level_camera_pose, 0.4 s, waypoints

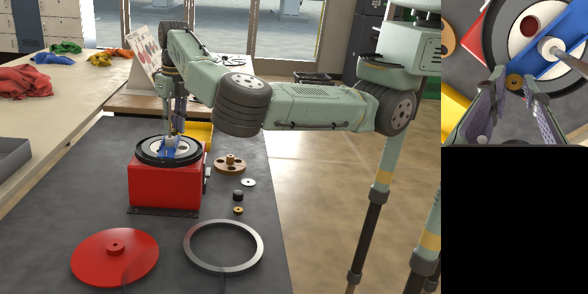R -110 379 942, -1 100 0, -73 0 -69, 23. Base. Camera 554, 2 42 91, 100 -6 0
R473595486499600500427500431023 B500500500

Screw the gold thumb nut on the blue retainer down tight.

R473594486500600500463500407038
